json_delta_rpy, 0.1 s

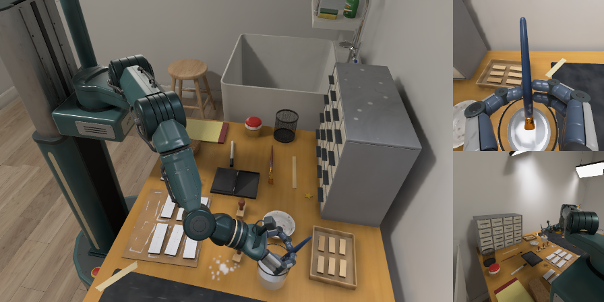R 656 -335 123, 91 8 -41, 9 -100 0, 10, tips 0 -14 108, 10 10 109, -10 11 110. Camera 580 -717 746, -14 74 -66, 98 19 0

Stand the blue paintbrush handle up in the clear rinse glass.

{"arm": {"grip": 0.17, "thumb": {"thumb_x": 0.0, "thumb_y": -1.6, "thumb_z": 0.1}, "index": {"index_x": 0.0, "index_y": 2.6, "index_z": 0.1}, "middle": {"middle_x": 0.0, "middle_y": 1.8, "middle_z": 0.1}}}
